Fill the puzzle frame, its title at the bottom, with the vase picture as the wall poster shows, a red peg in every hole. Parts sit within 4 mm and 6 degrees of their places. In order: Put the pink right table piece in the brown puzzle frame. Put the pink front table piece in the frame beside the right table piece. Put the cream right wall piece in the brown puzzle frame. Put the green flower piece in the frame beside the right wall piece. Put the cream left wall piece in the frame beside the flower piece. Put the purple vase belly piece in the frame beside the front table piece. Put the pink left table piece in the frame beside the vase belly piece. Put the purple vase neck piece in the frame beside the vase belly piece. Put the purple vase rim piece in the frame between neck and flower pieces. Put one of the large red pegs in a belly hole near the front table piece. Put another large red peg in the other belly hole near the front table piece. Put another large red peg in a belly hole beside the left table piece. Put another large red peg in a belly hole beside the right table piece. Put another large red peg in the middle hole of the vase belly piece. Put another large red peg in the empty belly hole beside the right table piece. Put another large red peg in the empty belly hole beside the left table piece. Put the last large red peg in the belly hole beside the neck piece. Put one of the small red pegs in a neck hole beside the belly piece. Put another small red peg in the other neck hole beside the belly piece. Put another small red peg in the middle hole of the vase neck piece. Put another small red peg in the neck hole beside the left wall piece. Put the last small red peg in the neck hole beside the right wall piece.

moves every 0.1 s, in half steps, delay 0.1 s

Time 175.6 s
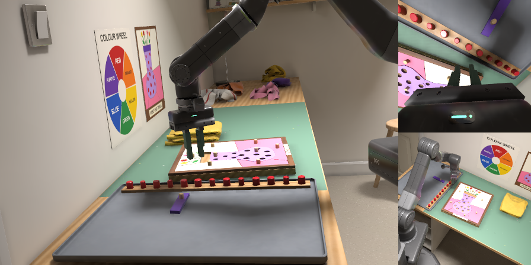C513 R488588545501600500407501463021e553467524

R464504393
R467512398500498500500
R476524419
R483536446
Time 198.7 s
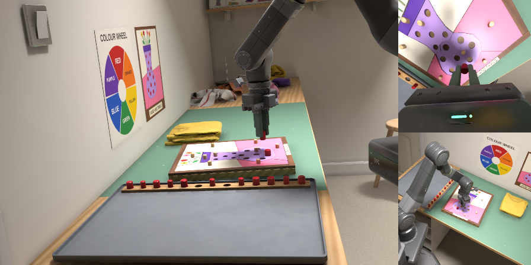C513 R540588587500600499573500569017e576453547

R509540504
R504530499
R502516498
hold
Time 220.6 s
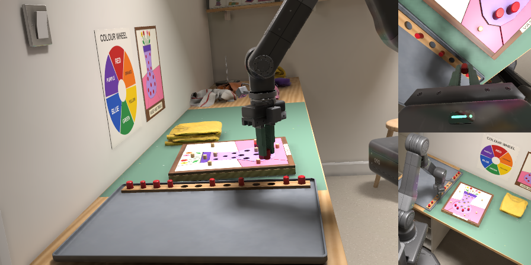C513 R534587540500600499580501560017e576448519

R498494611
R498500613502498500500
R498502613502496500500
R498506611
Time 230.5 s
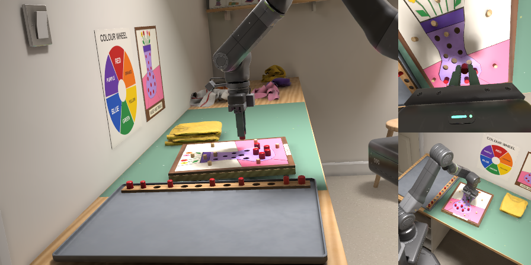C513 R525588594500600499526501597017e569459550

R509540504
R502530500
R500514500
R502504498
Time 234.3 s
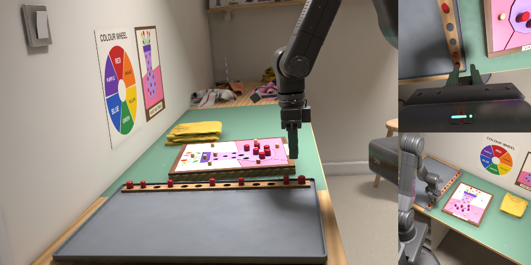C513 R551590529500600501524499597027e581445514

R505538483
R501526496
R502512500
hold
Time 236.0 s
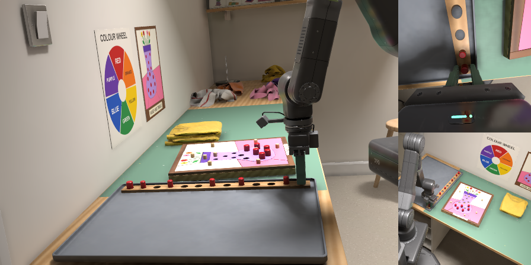C513 R553603524500600500523500597019e567454510

hold
hold
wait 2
R502494500
R502486500
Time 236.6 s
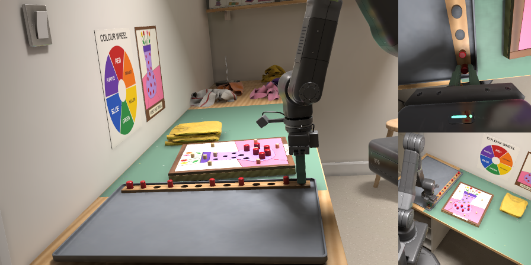C513 R553603524500600500523500597017e567454510

R502474500
R500462502
R496448511
R487438525
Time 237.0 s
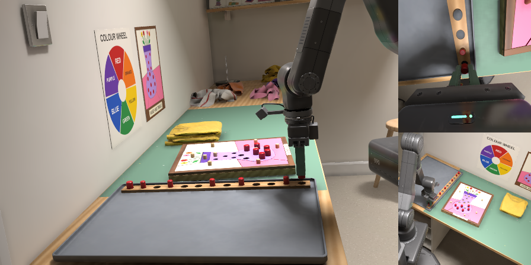C513 R553597525500600500523500597017e573450510

R473442550
R462456573
R452476585
R451490589
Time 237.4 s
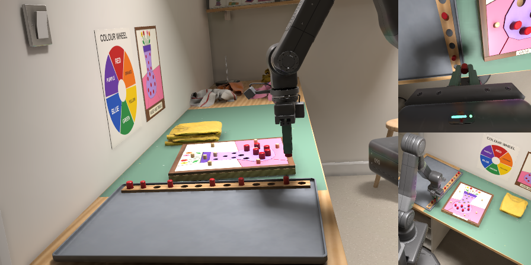C513 R546586537500600499523501597017e583444518

R449498592
R451500591502498502500
R451500589
R451502589
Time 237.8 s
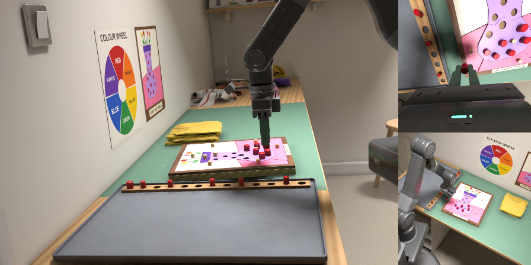C513 R535585556500600499522501598017e577447528

R452510587
R456520578
R472532553
R489540525
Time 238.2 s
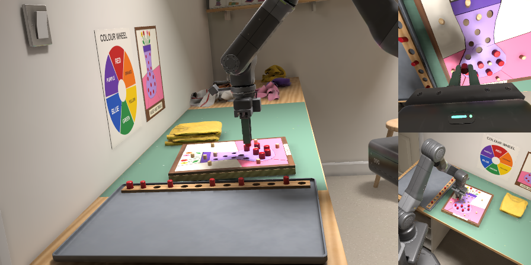C513 R525588574500600499522501598017e570454539

R499536504
R502528498
R502514498
R502504498
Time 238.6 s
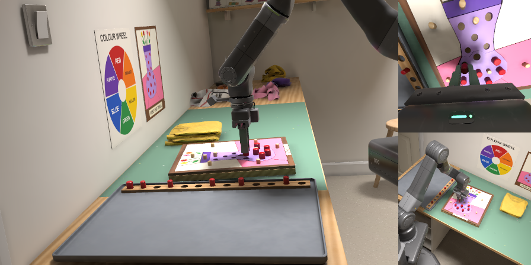C513 R524596576500600500522500598017e564460542

hold
hold
R502502500
R502508500
R502510500
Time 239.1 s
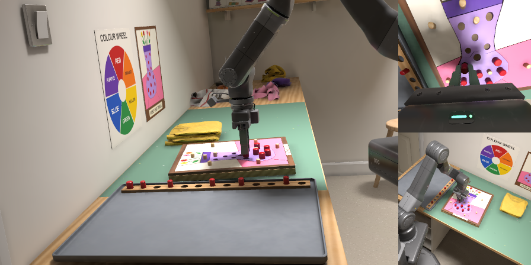C513 R524596576500600500522500598017e564460543

R502510500
R502508500
R502506498
hold
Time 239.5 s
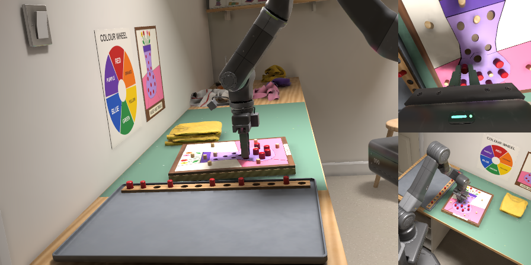C513 R524599576500600500522500598017e562462543

hold
hold
R502498500500500500510
hold
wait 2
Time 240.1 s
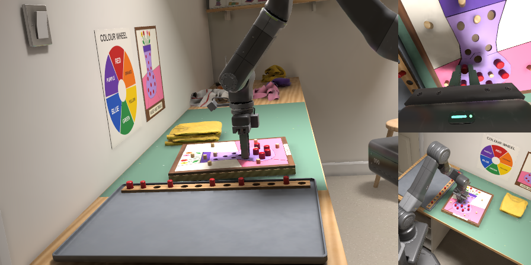C513 R524599576500600500522500598022e562462543

R502494498
R502488498
R504476497
R504464499
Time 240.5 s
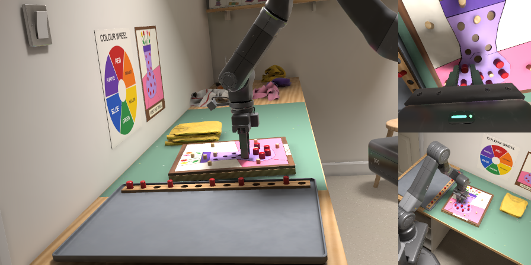C513 R524598576500600500522500598027e562462543

R484454493
R454450483
R425462470
R407482463
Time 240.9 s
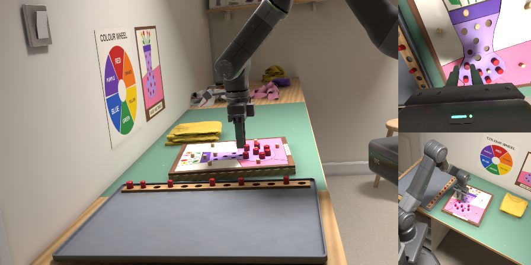C513 R520590574500600500522500598027e566458540

R396496462
R395498462
R394498460
R396498460
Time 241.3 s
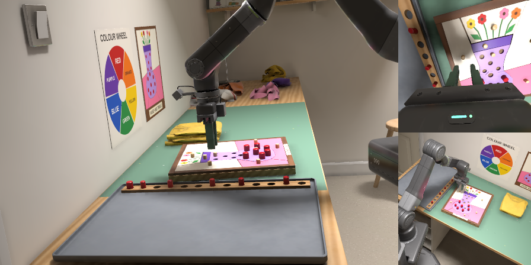C513 R498587566501600500522500598027e557464535

R396498460
R396498462
R395498462
R395498462
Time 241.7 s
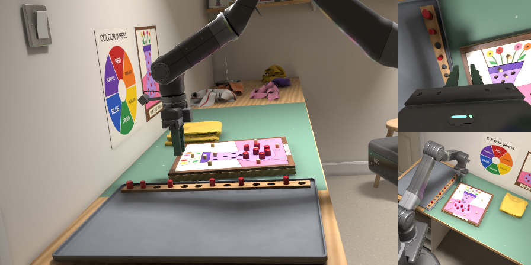C513 R475587558501600500522500598027e546476530

R396504460
R398512461
R412522467
R438534478
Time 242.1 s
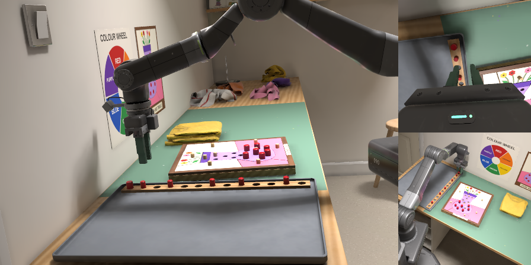C513 R452589549501600500522500598027e534494525

R465538487
R487534495
R498524498
hold
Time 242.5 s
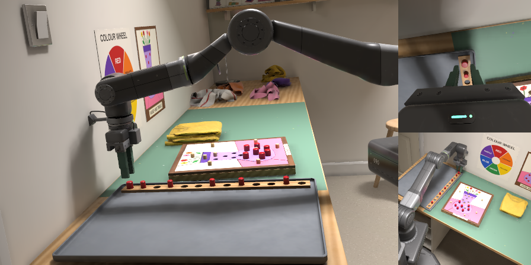C513 R443596546501600500522500598027e528509523

hold
hold
R502512500
R502526500
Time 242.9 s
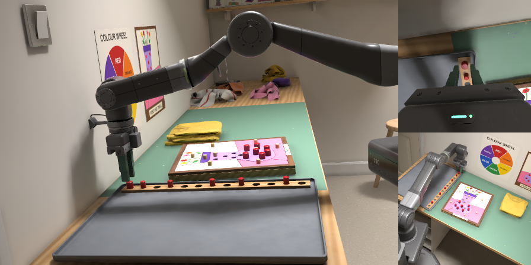C513 R443598546500600500522500598027e528510523

R502526500
R502514500
R502506500
hold
